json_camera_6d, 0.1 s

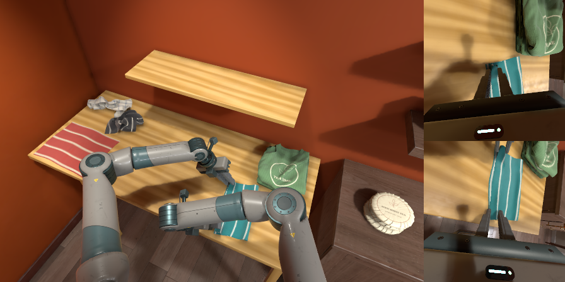R 12 320 985, 53 34 78, 84 -11 -53, 20. L 75 176 1121, 50 56 67, 84 -12 -53, 20. Base. Camera 983, 2 -67 -74
{"right": {"position": [0.012, 0.320, 0.985], "rotation": [0.095, -0.933, 0.348, 0.843, -0.110, -0.526], "gripper": 0.020}, "left": {"position": [0.075, 0.176, 1.121], "rotation": [0.216, -0.821, 0.529, 0.841, -0.118, -0.527], "gripper": 0.020}, "base": [0.000, 0.000, 0.000]}

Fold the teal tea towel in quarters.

{"right": {"position": [0.003, 0.302, 0.972], "rotation": [0.125, -0.935, 0.331, 0.877, -0.052, -0.478], "gripper": 0.020}, "left": {"position": [0.066, 0.157, 1.107], "rotation": [0.226, -0.822, 0.523, 0.867, -0.074, -0.492], "gripper": 0.020}, "base": [0.000, 0.000, 0.000]}
